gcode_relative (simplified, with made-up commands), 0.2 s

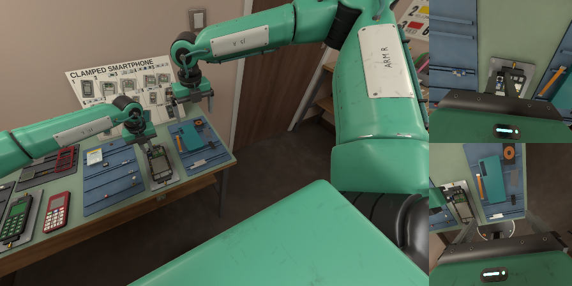R 566 -172 197, 0 -1 -100, -1 -100 1, 110. L 635 30 31, 0 0 -100, -1 -100 0, 17. Base. Camera 127 -35 556, 60 -29 -75, -44 -90 0

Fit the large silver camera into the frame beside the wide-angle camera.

T2 G91 G1 X0.2 Y-0.1 Z9.1 A0.0 B0.0 C0.0 S28.1
